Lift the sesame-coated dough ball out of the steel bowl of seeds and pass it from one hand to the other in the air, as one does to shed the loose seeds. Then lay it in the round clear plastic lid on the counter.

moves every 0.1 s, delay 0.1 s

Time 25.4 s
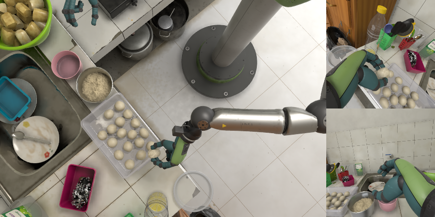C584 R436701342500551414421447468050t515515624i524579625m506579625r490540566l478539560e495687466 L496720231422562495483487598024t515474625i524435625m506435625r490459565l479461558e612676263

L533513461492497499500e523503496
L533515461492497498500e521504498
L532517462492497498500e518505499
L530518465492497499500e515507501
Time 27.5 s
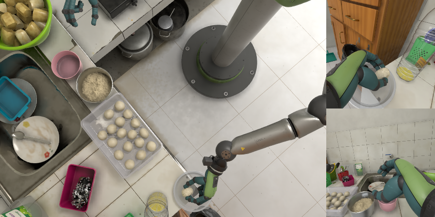C584 R436701342500551414421447468050t515515624i524579625m506579625r490540566l478539560e495687466 L525749196427561470474516595024t515474625i524435625m506435625r490459565l479461558e625693269

L500513500e494510509
L501510500e495508507
L500507500e497506505
hold
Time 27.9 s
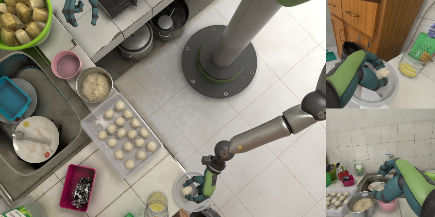C584 R436701342500551414421447468050t515515624i524579625m506579625r490540566l478539560e495687466 L525754197427561470474516595024t515474625i524435625m506435625r490459565l479461558e622698273

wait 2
Lt500500499i500499500m500499500l500500501
Lt500505500i500493501m500493501
Lt500510500i500487500m500487500r500500501
Lt500512500i500487500m500486500
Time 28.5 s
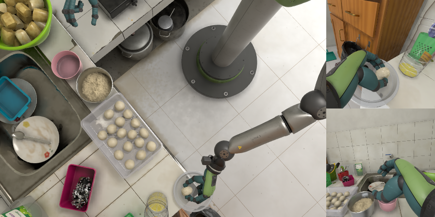C584 R436701342500551414421447468050t515515624i524579625m506579625r490540566l478539560e495687466 L525755196427561470473516595030t515477624i524431626m506431626r490459565l478461559e622698274

hold
hold
hold
hold
L501496501
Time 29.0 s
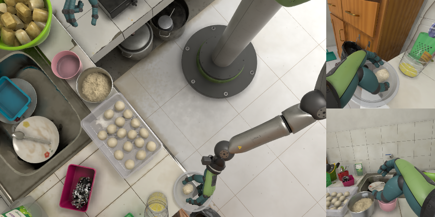C584 R436701342500551414421447468050t515515624i524579625m506579625r490540566l478539560e495687466 L525755196427561470473516595052t515487624i524420625m506419625r490459566l478461559e622698274

L503490502
L507483502
L511477504
L516473507
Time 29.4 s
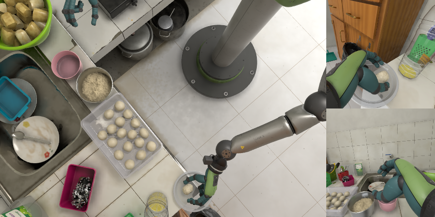C584 R436701342500551414421447468050t515515624i524579625m506579625r490540566l478539560e495687466 L526751197427561469473516595052t515487624i524420625m506419625r490459566l478461559e626697272

L522470509e537487489
L527470511e540484490
L529474512e540485493
L528479512e536487497
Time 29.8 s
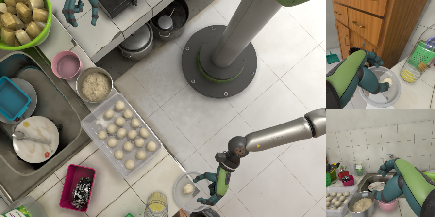C584 R436701342500551414421447468050t515515624i524579625m506579625r490540566l478539560e495687466 L535738201427561469473516595052t515487624i524420625m506419625r490459566l478461559e641692268

L524484510e529489499
L518489508e522492500
L513493505e515494500
L508496503
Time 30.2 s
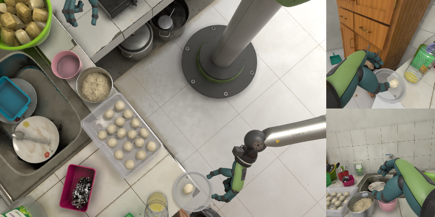C584 R436701343500551414421447468050t515515624i524579625m506579625r490540566l478539560e495687466 L546731205427561469473516595052t515487624i524420625m506419625r490459566l478461559e654688267

hold
L501500500
hold
hold
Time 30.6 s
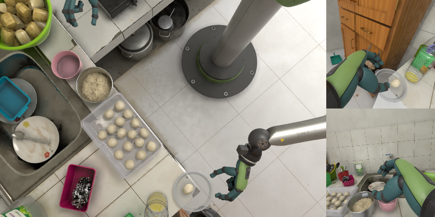C584 R436701342500551414421447468050t515515624i524579625m506579625r490540566l478539560e495687466 L548730206427561469473516595052t515487624i524420625m506419625r490459566l478461559e657687267

hold
hold
hold
hold
